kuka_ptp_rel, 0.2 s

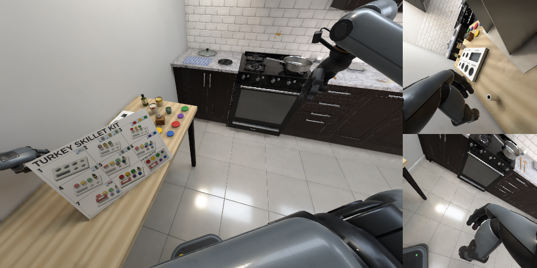R joints -4 98 21 100 95 -100 54, 443 -517 368, -34 34 -88, 63 -61 -48, 50, tips 17 13 123, 27 80 125, 6 80 124, -13 40 66. L joints 11 60 4 78 80 -60 -68, 590 574 133, 31 27 -91, -69 73 -2, 35, tips 16 -21 123, 26 -73 124, 6 -73 124, -13 -40 66. Torso joints 794. Base. Camera 126 -21 647, 65 -18 -74, -27 -96 0

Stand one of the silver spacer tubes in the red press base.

R: PTP_REL {A1 -0.15, A2 -0.20, A3 0.32, A4 0.10, A5 -0.15, A6 -0.17, A7 0.02}
L: PTP_REL {A1 3.57, A2 -3.93, A3 -3.65, A4 -6.41, A5 -1.37, A6 3.08, A7 -3.92}
L: GRIP(35.5)
